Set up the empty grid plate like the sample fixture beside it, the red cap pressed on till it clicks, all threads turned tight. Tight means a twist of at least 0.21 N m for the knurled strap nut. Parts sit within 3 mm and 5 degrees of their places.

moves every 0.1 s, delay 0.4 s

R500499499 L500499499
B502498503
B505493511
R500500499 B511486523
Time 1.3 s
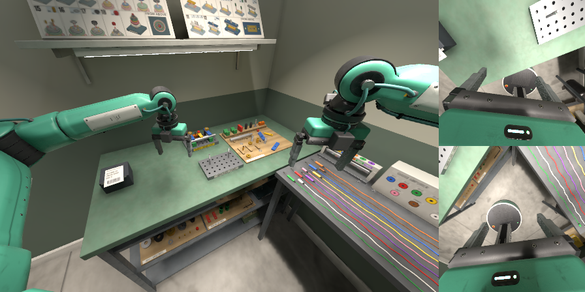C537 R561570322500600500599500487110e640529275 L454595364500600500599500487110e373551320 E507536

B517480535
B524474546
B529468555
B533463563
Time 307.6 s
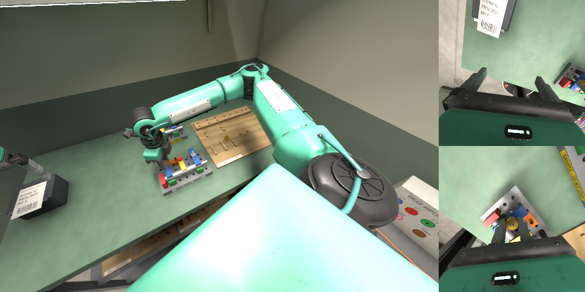C549 R443625336499600500524500597026e528557374 L370591293500600500577500564110e347548204 E460548

R501500499500558501500e499501500
R501500499500558501500
R501500499500559501500
R500500499500559501500
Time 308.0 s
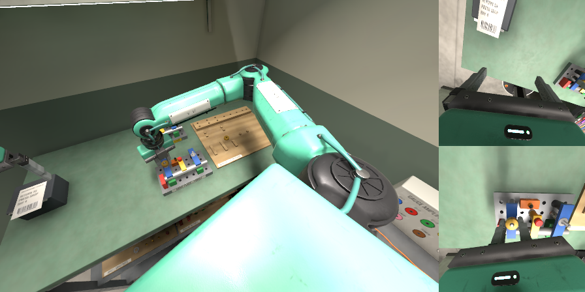C549 R443625336500600501588500547026e528558374 L370591293500600500577500564110e347548204 E460548

R500500499500558501500e499501500
R500500499500558502500
R500500499500558502500
R500500499500559501500
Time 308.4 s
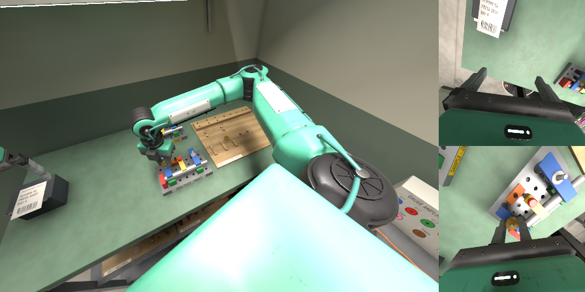C549 R443625336501600500594500465026e528559374 L370591293500600500577500564110e347548204 E460548

R500500499500559501500
R500500499501559501500e499501500
R500500499501559501500
R500500499500559501500
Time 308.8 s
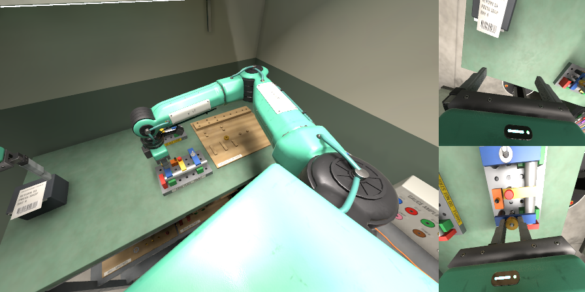C549 R443625336500600500537500407026e528559374 L370591293500600500577500564110e347548204 E460548

R500500500500560501500
R501500499500560500500e499503500
R501499499500558500500
R501499498500558500500
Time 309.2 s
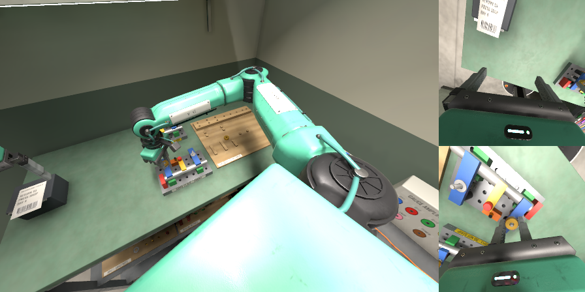C549 R443624336499600500456500410027e528560374 L370591293500600499577500564110e347548204 E460548

R501499498500559501500
R500499499500560501500e500503500
R500500500500560500500
R500500500500560500500
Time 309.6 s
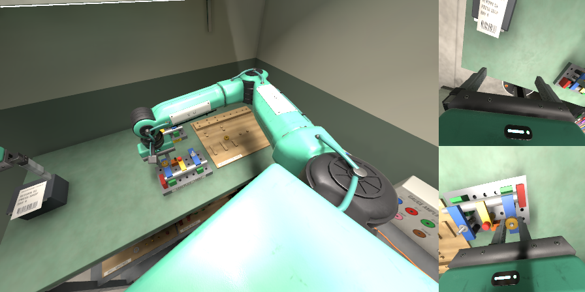C549 R443625336500600500404500472026e528562374 L370591293500600500577500564110e347548204 E460548

R500500499500556501500e500503500
R501499500500536501500
R501499500500515500500
hold
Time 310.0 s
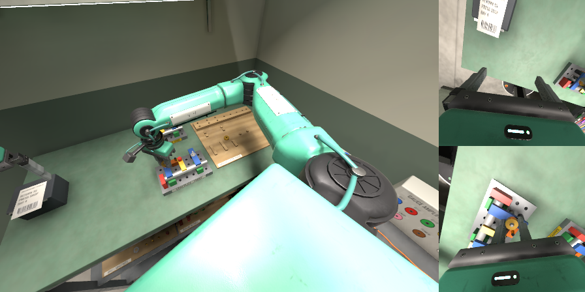C549 R443625336500600500416500554027e528563374 L370591293500600500577500564110e347548204 E460548

hold
R501499500500500500513
hold
hold
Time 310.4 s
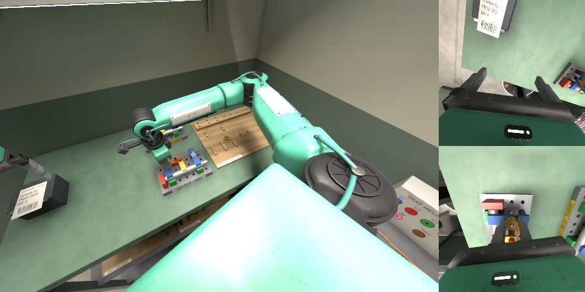C549 R443625336500600500437500578027e528564374 L370591293500600500577500564110e347548204 E460548

hold
R501498499
R502490500
R505481502
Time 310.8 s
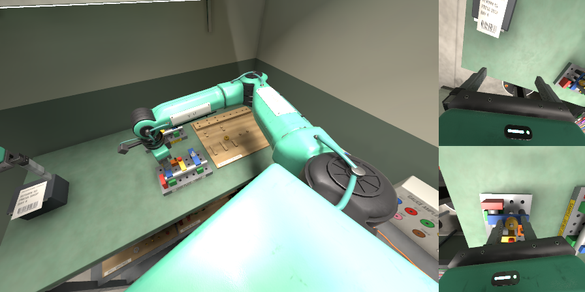C549 R443625336500600500437500577040e528563374 L370591293500600500577500564110e347548204 E460548

R512479509500494500500
R520482515500487500500
R525487519500476500500
R525492520500466500500
R527496521500460500500
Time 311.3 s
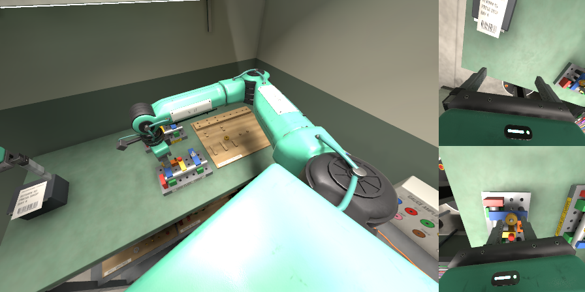C549 R445619338500600500434500576040e531561374 L370591293500600500577500564110e347548204 E460548

R529497523500459500500
R532498525500460499500
R534499527500460499500e537497497
R534500527500459499500e538497495
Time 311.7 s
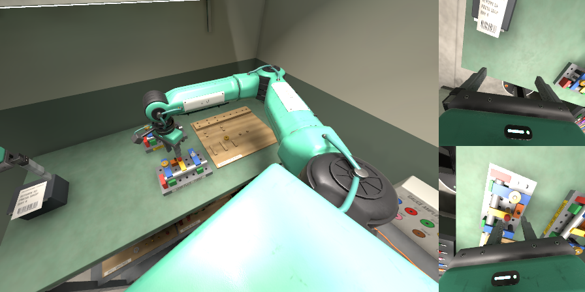C549 R455616346499600500408499540040e544559375 L370591293500600500577500564110e347548204 E460548

R534499527500459500500e537499493
R534499527500460500500e536500492
R534499527500460500500
R534499527500459500500
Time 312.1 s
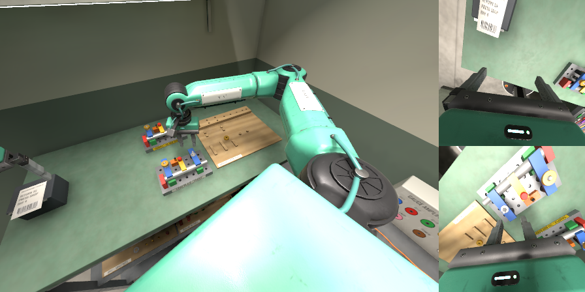C549 R469615357500600500401500483040e561558373 L370591293500600499577500564110e347548204 E460548

R534499527500459499500
R533500527500459499500
R532501526500459500500
R530503524500460500500
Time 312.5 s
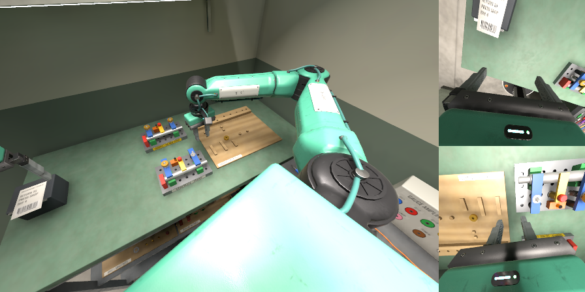C549 R483615369499600499427499431040e576558369 L370591293500600500577500564110e347548204 E460548

R528507521501460500500
R524512519501462500500
R522518517500467500500e512500494
R519527514500480500500
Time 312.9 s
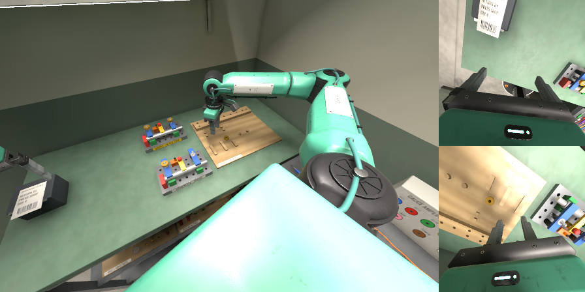C549 R496616380500600499477499403040e588559364 L370591293500600499577500564110e347548204 E460548

R515534512
R509530506
R504520502
R500508499
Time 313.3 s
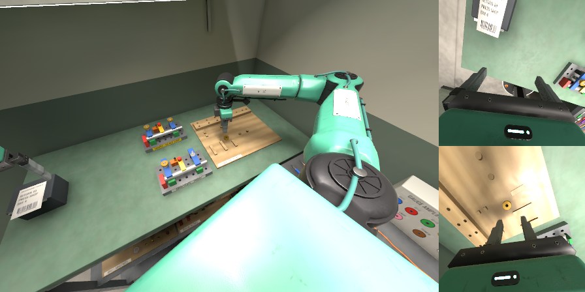C549 R505624388500600500521500402040e594559360 L370591293500600499577500564110e347548204 E460548

R500502498
hold
hold
hold
